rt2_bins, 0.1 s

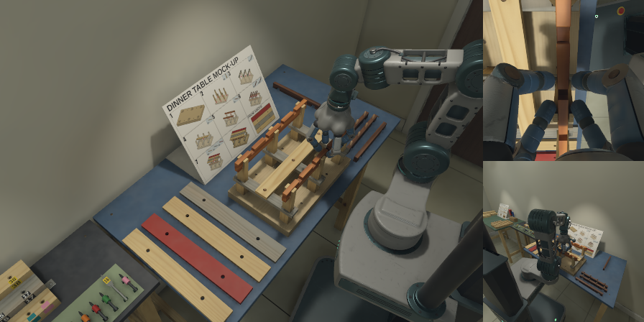R 308 -130 1016, -1 2 -100, -55 83 2, 35, tips 0 -27 157, 27 0 157, 0 27 157, -27 0 157. Base. Camera 162 686 1881, 30 -57 -76, -88 -47 0

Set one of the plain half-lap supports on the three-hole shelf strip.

0 131 123 138 128 128 123 195 128 128 128 128 128 128 128 128 128 128 128 128 128 128 128
